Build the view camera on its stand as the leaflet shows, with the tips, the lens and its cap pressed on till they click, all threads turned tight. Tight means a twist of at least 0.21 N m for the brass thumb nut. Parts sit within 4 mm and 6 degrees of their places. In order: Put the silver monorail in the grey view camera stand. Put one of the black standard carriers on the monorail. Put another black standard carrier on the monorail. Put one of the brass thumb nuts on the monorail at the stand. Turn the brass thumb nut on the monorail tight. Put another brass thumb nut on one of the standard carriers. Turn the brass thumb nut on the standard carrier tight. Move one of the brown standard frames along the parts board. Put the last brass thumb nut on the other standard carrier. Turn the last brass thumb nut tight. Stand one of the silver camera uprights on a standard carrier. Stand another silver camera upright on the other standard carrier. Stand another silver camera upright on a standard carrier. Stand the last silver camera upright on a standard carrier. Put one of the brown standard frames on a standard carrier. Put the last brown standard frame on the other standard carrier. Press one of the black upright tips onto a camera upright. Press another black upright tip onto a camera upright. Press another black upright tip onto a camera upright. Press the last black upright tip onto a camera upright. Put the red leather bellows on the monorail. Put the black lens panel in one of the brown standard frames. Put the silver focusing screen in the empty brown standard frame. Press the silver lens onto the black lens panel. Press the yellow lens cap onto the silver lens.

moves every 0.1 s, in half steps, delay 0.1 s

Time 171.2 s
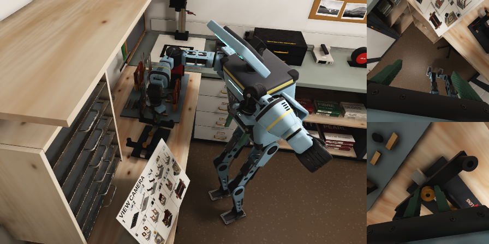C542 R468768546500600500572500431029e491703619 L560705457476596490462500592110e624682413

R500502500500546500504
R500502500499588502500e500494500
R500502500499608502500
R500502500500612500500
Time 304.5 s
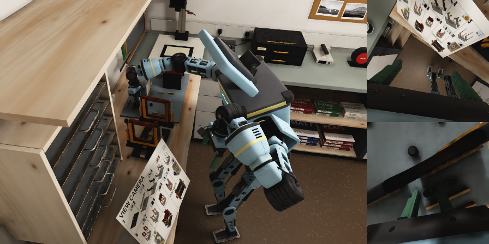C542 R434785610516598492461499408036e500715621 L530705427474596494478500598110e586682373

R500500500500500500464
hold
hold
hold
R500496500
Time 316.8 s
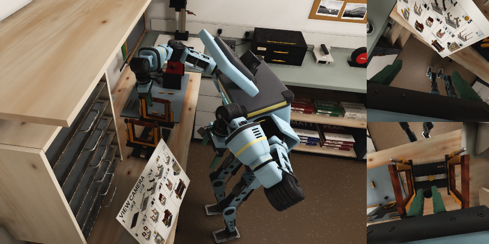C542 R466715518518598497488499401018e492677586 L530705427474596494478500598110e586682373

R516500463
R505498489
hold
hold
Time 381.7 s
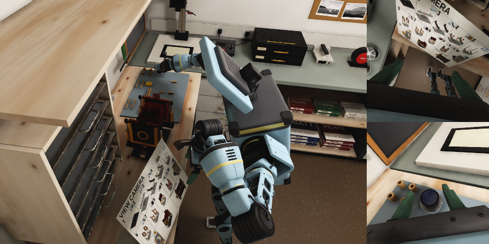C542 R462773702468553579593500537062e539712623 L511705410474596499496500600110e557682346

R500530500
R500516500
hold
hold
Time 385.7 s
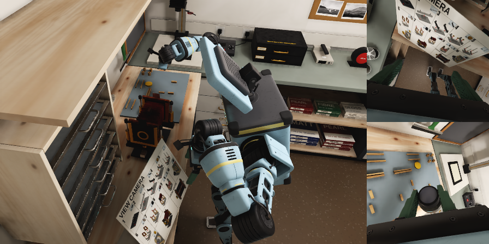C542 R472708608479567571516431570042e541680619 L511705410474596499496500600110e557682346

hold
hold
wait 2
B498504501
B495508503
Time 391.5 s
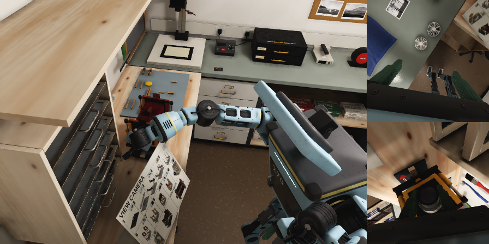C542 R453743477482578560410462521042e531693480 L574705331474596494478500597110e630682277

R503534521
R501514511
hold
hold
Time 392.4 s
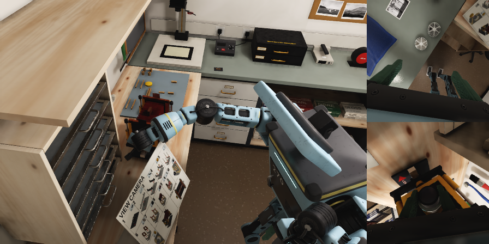C542 R453748482482578559410463522042e531695486 L574705331474596494478500597110e630682277

R503498513
R503496513
hold
hold
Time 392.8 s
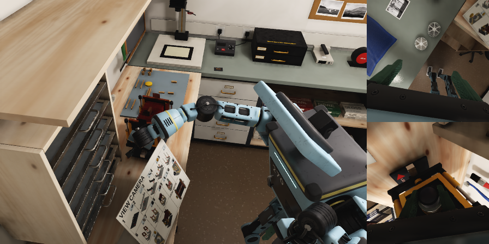C542 R454747484482578559410463522042e531694488 L574705331474596494478500597110e630682277

hold
R503500511
R505500520502500501500
R507500527e501490519
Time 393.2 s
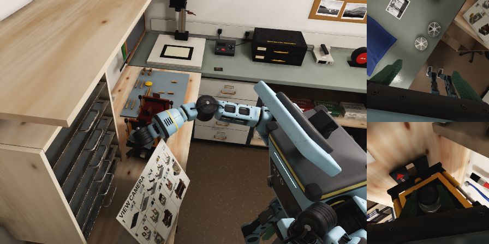C542 R454747485481578560410462521042e531694490 L574705330474596494478500597110e630682277

R506500524
hold
R505502522
hold
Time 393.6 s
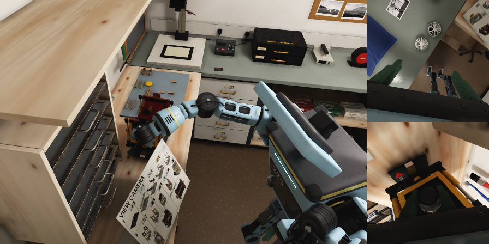C542 R454747486480579559410462521042e532692492 L574705330474596494478500597110e631682277

hold
R506502531
R508502539
R508502541
R509504536
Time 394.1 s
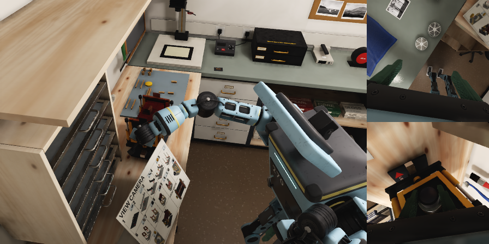C542 R454746487480579558410462521042e532692494 L574706330474597494478500597110e631682277

R506504524
R503504511
R501504511
hold
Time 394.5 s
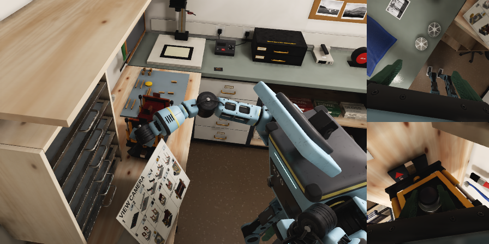C542 R454747487480579559410462521042e532692492 L574705331474596494478500597110e630682277

hold
R502504507
R501504498
R499502487
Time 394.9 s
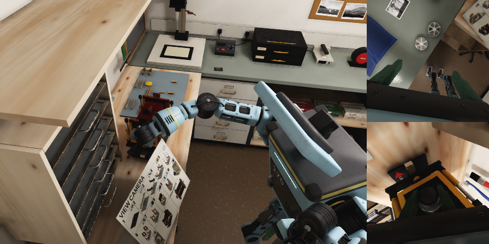C542 R454747486481578559410462521042e532693491 L574705331474596494478500597110e630682277

R497502481
hold
hold
hold
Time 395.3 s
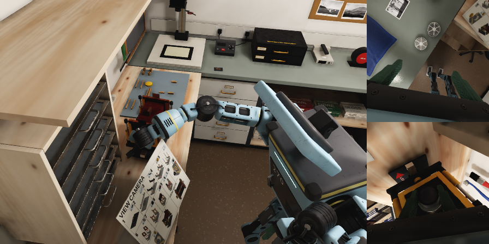C542 R454747485482577561410462521042e531694488 L574705331474596494478500597110e630682277

R501500498
R501500504
R500500506
R501500504
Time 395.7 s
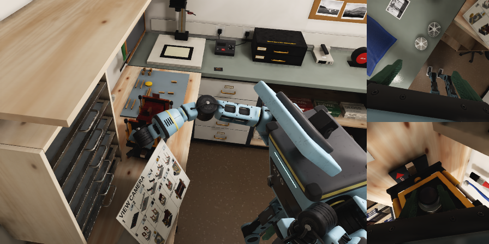C542 R454747485481578560410462521042e531694489 L574705331474596494478500597110e630682277

hold
hold
hold
R499502502500500500528
hold
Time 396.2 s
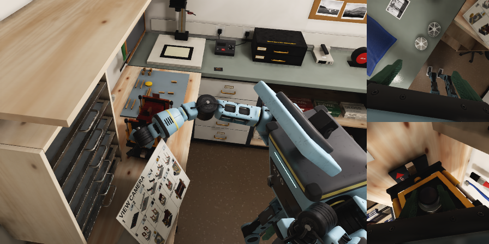C542 R454747485481578560410462521042e531693489 L574705331474596494478500597110e630682277

hold
hold
hold
hold
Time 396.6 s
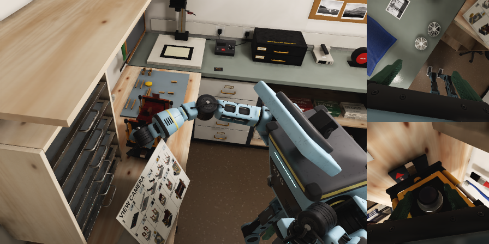C542 R454747486481578560410462521070e531694489 L574705331474596494478500597110e630682277

R504492493
R507476483
R508458471
R508444463
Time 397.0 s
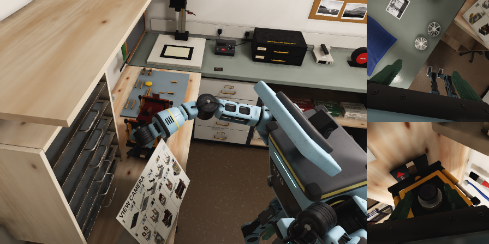C542 R455742482481578560410462521070e531691488 L574705331474596494478500597110e630682277

R507428465502498499500e505462472
R507410473505494497500e509452475
R515402500505492497500e514444504
R524408535507492498500e522446543
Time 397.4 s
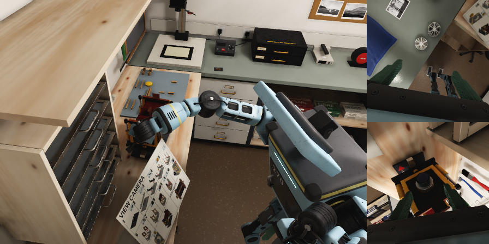C542 R457727476480577561409463518070e532684484 L574705331474596494478500597110e630682277

R532424568507492496500
R535444588505492495500
R535462596505492497500
R534470600504494499500
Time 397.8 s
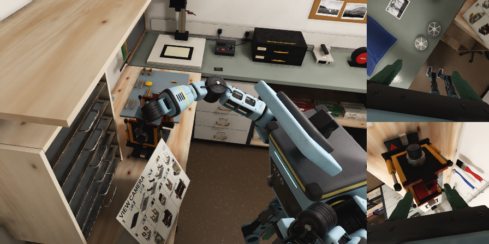C542 R464711492478575563407464510070e538674498 L574705331474596494478500597110e631681277

R532480591505496497500e537488580
R527486579505496497500e534492561
R517492554
R506498524
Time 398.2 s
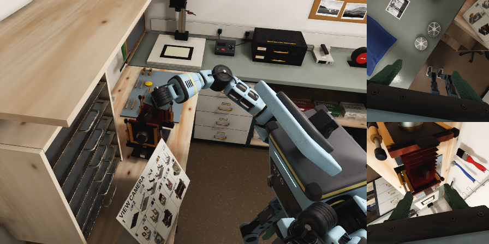C542 R470707512476573564406465505070e547672518 L574705331474596494478500597110e630682277

hold
hold
hold
B501499500
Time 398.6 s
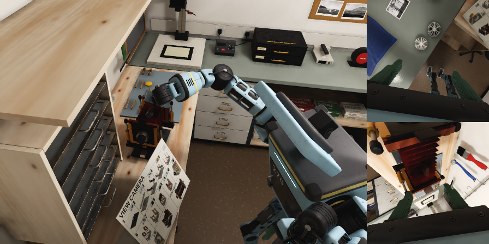C542 R470707512476573565406465505070e548672519 L574705331474596494478500597110e630682277

B503495502
B505490504
B508486506
B510481508
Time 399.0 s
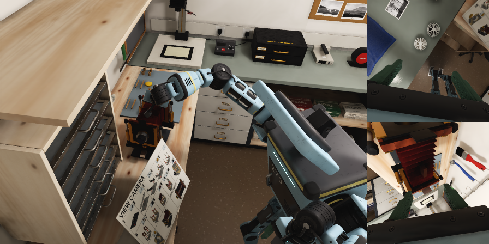C542 R467707513476573564406465504070e544672521 L572705333474596494477500597110e629682280

B513477509
B515474511
B517471512
B518468514
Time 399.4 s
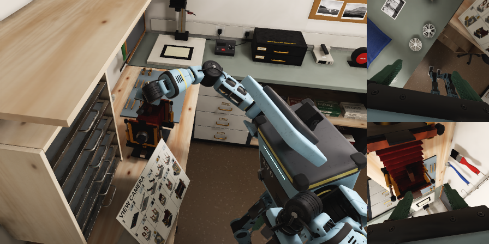C542 R455707517474573564406465501070e532672527 L566705340475596493473500596110e625682289

B520465514
B521464515
B521464515
B520464515
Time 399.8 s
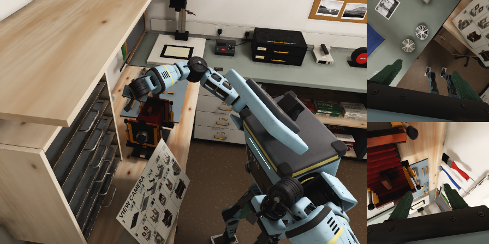C542 R440707522471573562406465498070e519672533 L558705350475596492470500595110e620682299

B520464515
B520465515
B519468514
B517470512
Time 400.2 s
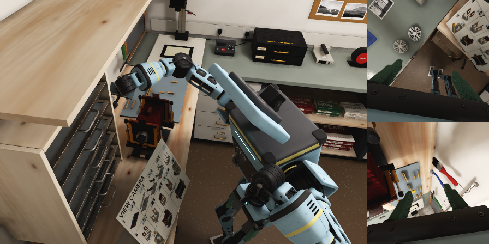C542 R421707526468573561407465493070e497672543 L548705360475596490465500594110e612682314

B515473511
B513476510
B511481508
B509485506
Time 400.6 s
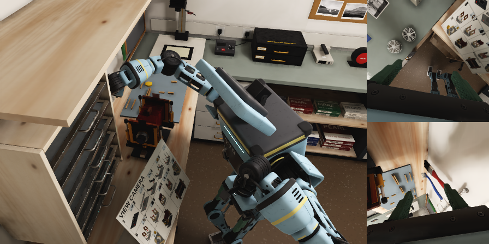C542 R411707528466573560407465490070e488672547 L542705366476596490462500593110e607682321

B506489505
B503494503
hold
hold
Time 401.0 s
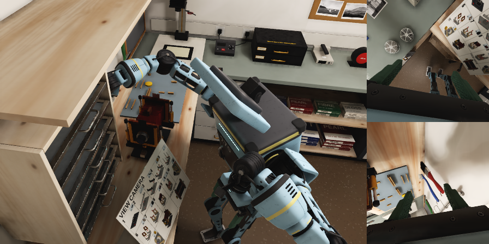C542 R406707529466573559407465489070e482672549 L540705368476596489461500592110e605682325

hold
R500500500
hold
hold
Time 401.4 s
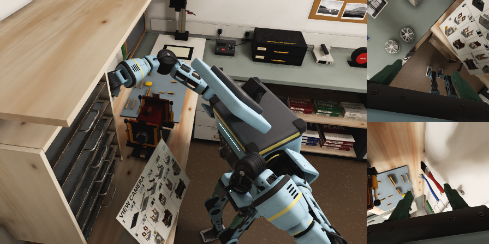C542 R407707529466573560407465489070e482672549 L540705368476596490461500592110e605682325

hold
hold
R507508528503498499500
R515518558503496499500
R522524583503496499500
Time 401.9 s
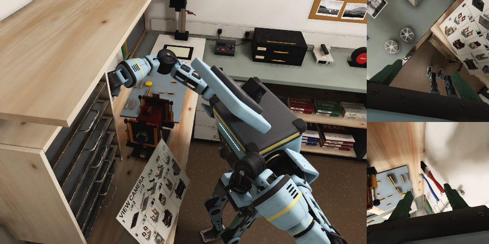C542 R408708533465572560407466488070e484673555 L540705368476596490461500592110e605682325

R525526593504494500500
R526530598507494499500
R526530596505494498500
R526530596506494496500
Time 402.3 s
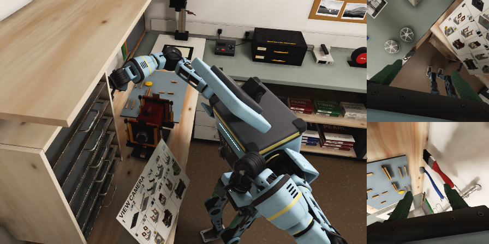C542 R413713551463570561407466483070e490678568 L540705368476596490461500592110e605682325

R527532598508494497500
R526532598507494499500e550566569
R527534598507492499500
R527534598508492497500
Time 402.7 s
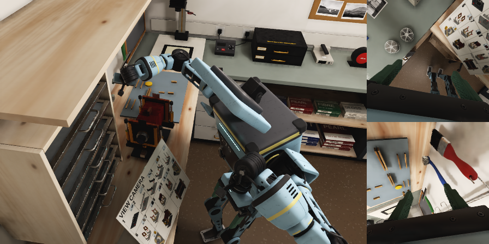C542 R419721575461568563408469476070e504694587 L540705368476596490461500592110e605682325

R526534598508494497500
R526536598507494499500
R526538596507492499500
R526538596508492497500
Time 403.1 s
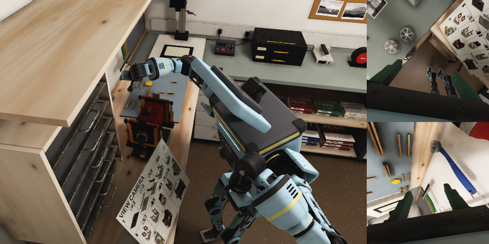C542 R425728594459565564409472471070e514704595 L540705368476596490461500592110e605682325

R526538596509492495500
R526538596510492498500
R525542593510492498500
R525544593510492498500
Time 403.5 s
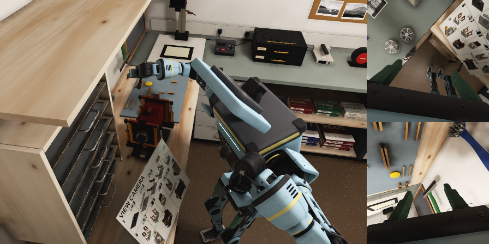C542 R432738618456561566410477462070e531717600 L540705368476596490461500592110e605682325

R525546593511492496500
R524548590512492497500e544524505
R523550588512490497500e539524502
R523554588512488497500e534516502
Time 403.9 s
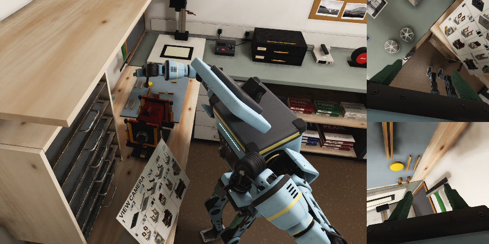C542 R436747636454558568412482456070e538720602 L540705368476596490461500592110e605682325

R522556585515488496500e523510502
R522562581518488495500e520508500
R520568575518488495500e507512499
R517572563516490494500e497514497
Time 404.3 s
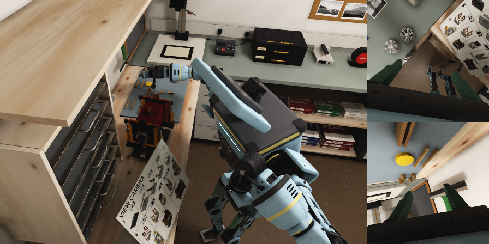C542 R442761657450551570416492446070e544724602 L540705368476596490461500592110e605682325

R511572547513492495500
R505562527510494498500
R505552513
R502528505
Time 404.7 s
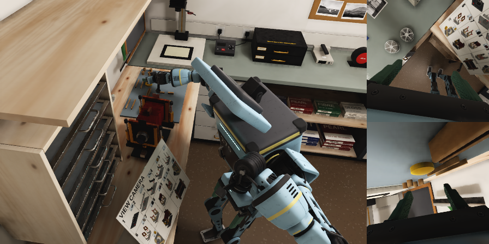C542 R445776666447546572419500441070e542727601 L540705368476596490461500592110e605681325

R500508500500500500500
hold
R500500500
R500502500
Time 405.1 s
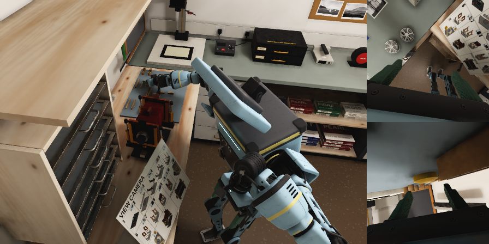C542 R445778666447546572419500441070e541727601 L540705368476596490461500592110e605681325

R497514501
R496526500502498501500e492516494
R496526500e493524492
R498522499500500500500
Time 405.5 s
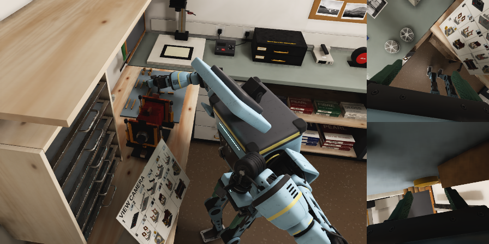C542 R444782666447545572420500440070e540730599 L540705368476596490461500592110e605682325

R500512500
hold
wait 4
R502500501
R501500503
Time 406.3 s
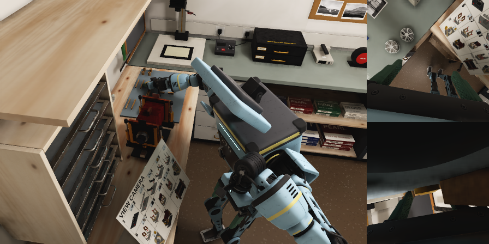C542 R444784666447545572420500440070e539731599 L540705368476596490461500592110e605681325

hold
hold
hold
R500500500500500500460
R500500500500500500460
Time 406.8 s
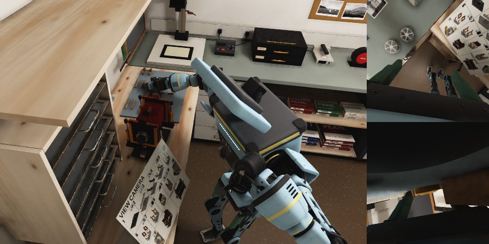C542 R444784667447545572420500440070e539731599 L540705368476596490461500592110e605682325

R500500500500500500460
R500500500500500500460
R500500500500500500490
R500500500500500500490
R500490500500500500490
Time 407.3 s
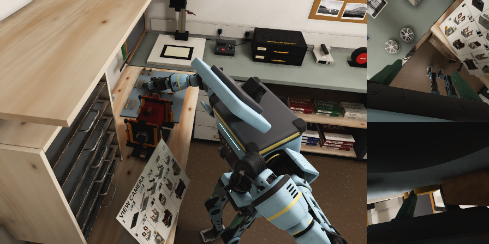C542 R444784667447545572420500440051e539731599 L540705368476596490461500592110e605682325

R500472500
R501452498e516478509
R502434496502498496500e519476511
R505418489504496491500e525466514
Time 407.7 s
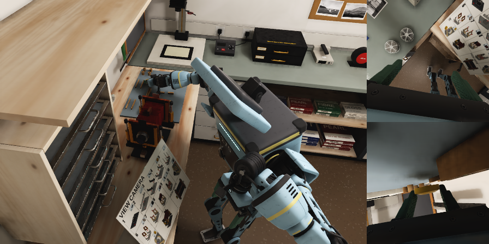C542 R444776667447545572420500440051e541728600 L540705368476596490461500592110e605682325

R507406481508494484500e529458513
R509404471511490476500e528460511 Le498502499
R511412466511488472500e525464507
R513426462512486470500e522470506
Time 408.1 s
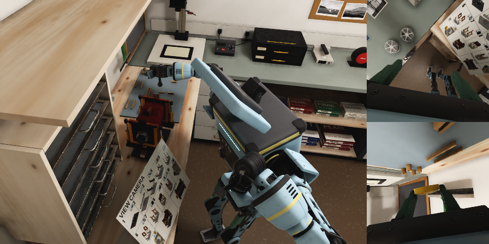C542 R447754660450550571426518435051e548718603 L540705368476596489461500592110e605682325

R517440459512484468500e518478504
R516446457512484468500
R517448453512484468500
R520450447511484467500
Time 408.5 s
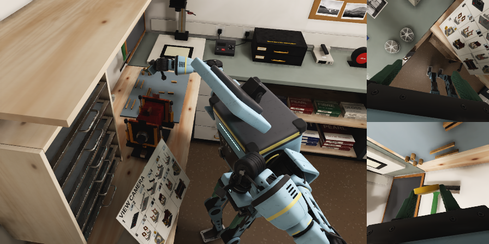C542 R450741651454555569442540429051e552712604 L540705368476596489461500592110e605682325

R521452444511484467500e508482502
R521456439510484469500e506486501
R524458434510484469500e506486501
R526460428508482468500e500484500
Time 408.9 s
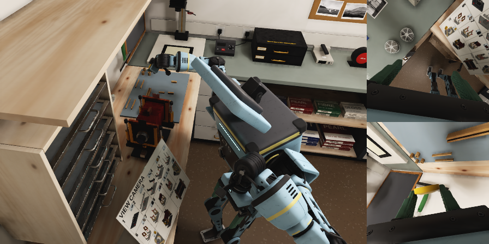C542 R455731637459561568463557427051e554708604 L540705368476596490461500592110e605682325

R526460424508482468500e497484501
R529466419508482468500e497474501
R530468415507482470500e494456499
R532470411507482470500e495440497
